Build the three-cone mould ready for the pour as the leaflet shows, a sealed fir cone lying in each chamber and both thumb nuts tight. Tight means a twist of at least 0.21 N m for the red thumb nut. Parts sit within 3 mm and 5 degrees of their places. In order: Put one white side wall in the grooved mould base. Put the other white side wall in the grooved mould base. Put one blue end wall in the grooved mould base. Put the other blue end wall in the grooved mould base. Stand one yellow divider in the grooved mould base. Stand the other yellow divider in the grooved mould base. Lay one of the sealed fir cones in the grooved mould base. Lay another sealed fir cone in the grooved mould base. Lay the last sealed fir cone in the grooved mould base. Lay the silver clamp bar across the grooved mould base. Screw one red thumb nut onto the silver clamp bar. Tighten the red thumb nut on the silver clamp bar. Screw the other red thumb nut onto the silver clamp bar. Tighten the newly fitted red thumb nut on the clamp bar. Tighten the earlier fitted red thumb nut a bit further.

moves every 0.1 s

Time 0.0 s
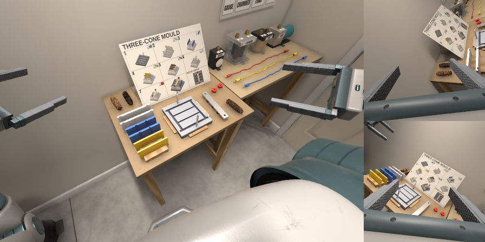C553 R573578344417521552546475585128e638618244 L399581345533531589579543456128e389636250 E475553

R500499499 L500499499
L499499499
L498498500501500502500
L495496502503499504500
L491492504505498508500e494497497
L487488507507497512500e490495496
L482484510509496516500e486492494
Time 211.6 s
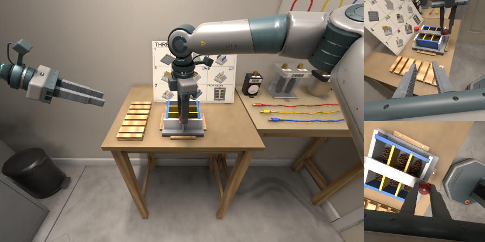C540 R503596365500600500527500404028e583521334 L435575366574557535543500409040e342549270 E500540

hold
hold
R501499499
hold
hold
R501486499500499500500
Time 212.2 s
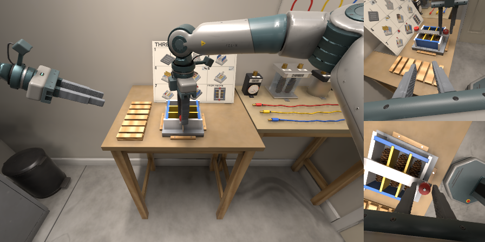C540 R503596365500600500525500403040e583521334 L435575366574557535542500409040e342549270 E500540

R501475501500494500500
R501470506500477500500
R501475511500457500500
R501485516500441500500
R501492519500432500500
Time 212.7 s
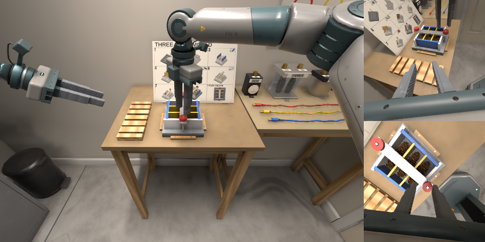C540 R503587368500600500563500422040e582520334 L435575366574557535543500409040e342549270 E500540

R501497521500428500500
R501498521501426500500
R501499521501425501500
R501499521501425501500
R501500521500425500500
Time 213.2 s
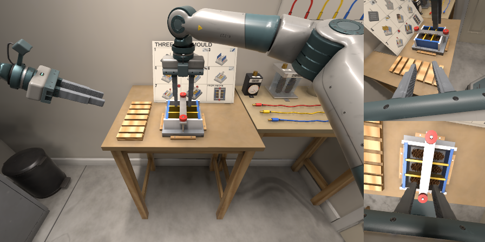C540 R503587377500600500600500507040e579527336 L435575366574557535543500409040e342549270 E500540

R501499521500425500500e487512505
R501500521500426500500
R501499520500427501500
R501499520500428501500
R501499520501429501500
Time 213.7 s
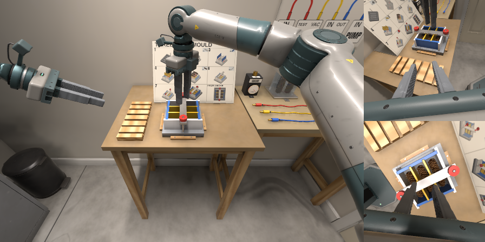C540 R503587385500600499551501586040e574531338 L435575366574557535543500409040e342549270 E500540

R501499520501429500500
R501499520501429500500
R501499520501429500500
R501499519500428500500
R501500520500428500500
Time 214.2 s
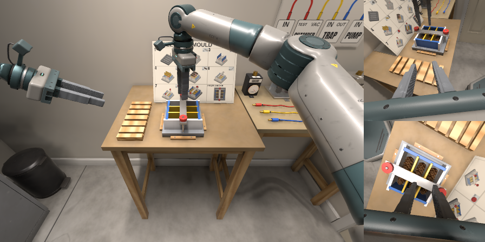C540 R503587393500600500461500592040e569534339 L435575366574557535543500409040e342549270 E500540

R501500520500428500500
R500499520500429500500
R501499519501430501500
R501499518500431501500
R501499518501432501500
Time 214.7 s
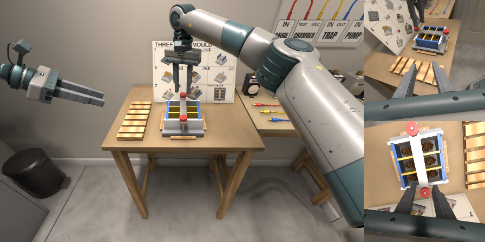C540 R503587401500600499403500525040e562536340 L435575366574557535543500409040e342549270 E500540

R501501518501435500500
R501508515501446500500
R501516511501459500500
R501523506501475500500
R502525502
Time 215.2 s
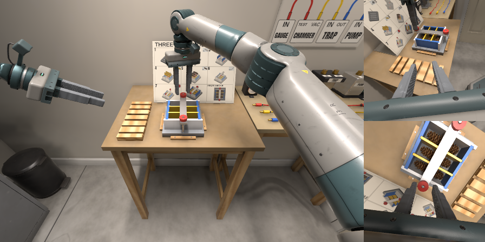C540 R503592406500600500406500465040e556539340 L435575366574557535543500409040e342549270 E500540

R502518500
hold
hold
hold
hold
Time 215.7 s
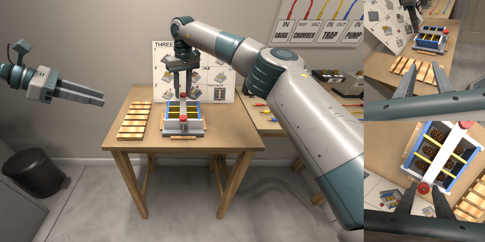C540 R503596406500600500407500463040e558541341 L435575366574557535542500409040e342549270 E500540

R501499498500500500460
hold
hold
hold
R499499498500505500500
R499499498500524500500
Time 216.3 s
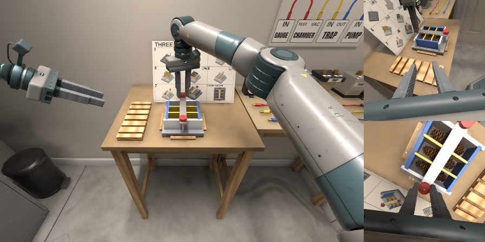C540 R504596406500600500407500465029e557541341 L435575366574557535543500409040e342549270 E500540

R499499498500545500500
R499499498500561500500
R499499498500569500500
R499499498500573500500
R499499497500574500500
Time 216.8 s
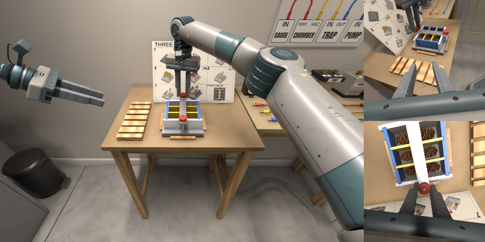C540 R504596406500600500409500541029e557541341 L435575366574557535543500409040e341549270 E500540

R499499498500575500500
R498499498500575500500
R498499498500575500500
R498499498500575500500
R498499498500575500500
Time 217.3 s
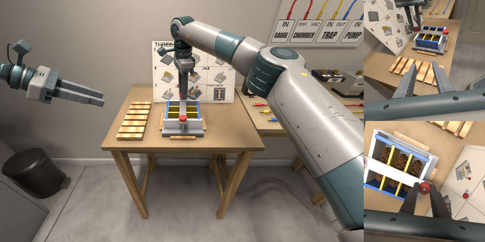C540 R504596406501600500483500598029e557540341 L435575366574557535543500409040e341549270 E500540

R498499498500575500500
R498499498500575501500
R498499499500575501500
R498499499501575501500
R500499498500575500500
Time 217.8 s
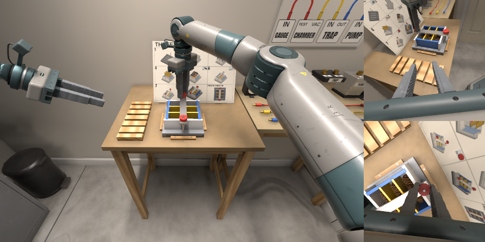C540 R504596406500600500571500570027e557540340 L435575366574557535543500409040e342549270 E500540

R500499497500575500500
R500499497500575500500
R499499497500575500500
R499499497500575500500
R499499497500575499500
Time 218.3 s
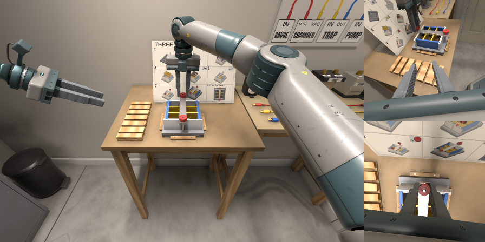C540 R504596406500600500598500481028e557539340 L435575366574557535542500409040e341549269 E500540

R499499497500575499500
R498499498500576500500
R499499498500577500500
R499499499500576500500
R499499499501571500500
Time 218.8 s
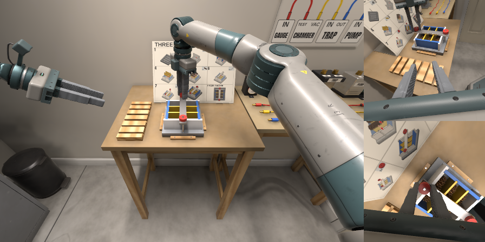C540 R503596406500600500541500409029e557539340 L435575366574557535542500409040e342549270 E500540

R500499499501552500500
R501498499500532500500
hold
hold
hold
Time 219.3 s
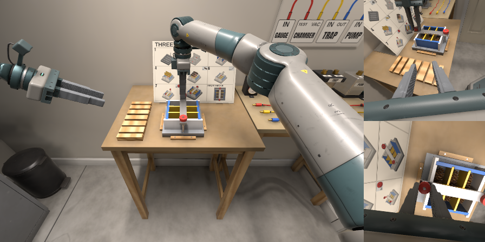C540 R503596406500600500506500400028e557538340 L435575366574557535542500409040e342549270 E500540

R501498499
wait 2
R501498499500515500500
R501498499500527500500
R501498499501527500500
R501498499501518500500
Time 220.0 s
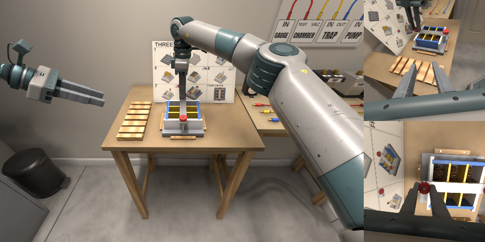C540 R503596406500600500487500401028e557538340 L435575366574557535543500409040e342549270 E500540

hold
R501499498500505500500
hold
hold
R501499498500503500513
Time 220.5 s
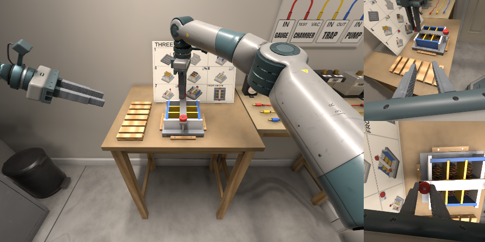C540 R503596406500600500482500402027e557538340 L435575366574557535543500409040e342549270 E500540

hold
hold
hold
R501499499
hold
hold
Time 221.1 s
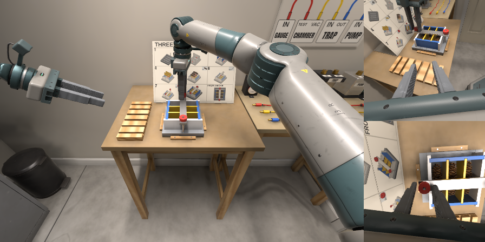C540 R503596406500600500479500402040e557538340 L435575366574557535543500409040e342549270 E500540

hold
R502487498
R503476497500499500500
R509462491500496499500
R518457482500491497500
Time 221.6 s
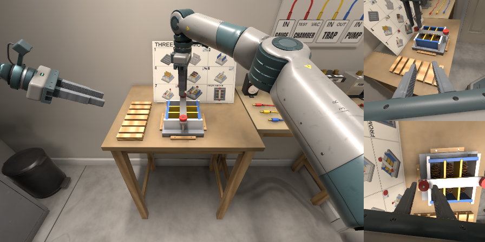C540 R504589405500600500481500402040e557535339 L435575366574557535542500409040e342549270 E500540

R531458471501485494500e533470494
R541464461500480492500e547471491
R548469455500477490500e555471488
R550472452500475490500e555467484
R549474453500476490500e551465480
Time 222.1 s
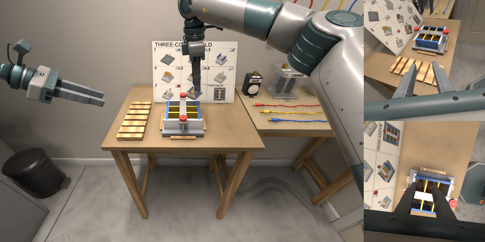C540 R519576391511599503508503400040e575524336 L435575366574557535542500409040e342549270 E500540

R546476455500477490500e545461476
R540480461499480492500e536467478
R532484469499484493500
R522490480
hold
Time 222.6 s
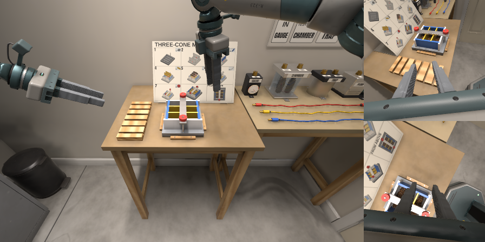C540 R531570379519598507530501405040e589511328 L435575366574557535542500409040e341549270 E500540

R506498495499498499500
hold
hold
hold
hold
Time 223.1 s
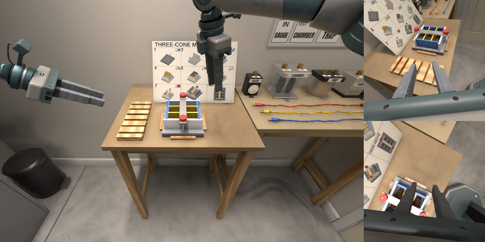C540 R532569379520598507531500405040e590511327 L435575366574557535542500409040e342549270 E500540

hold
hold
hold
hold
hold
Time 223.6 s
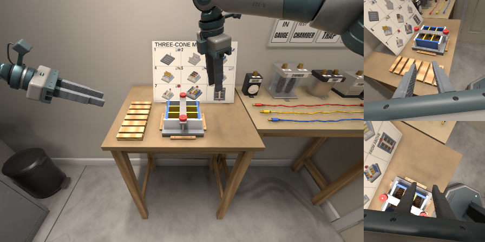C540 R532570379520598507531500405040e590511327 L435575366574557535543500409040e342549270 E500540

done
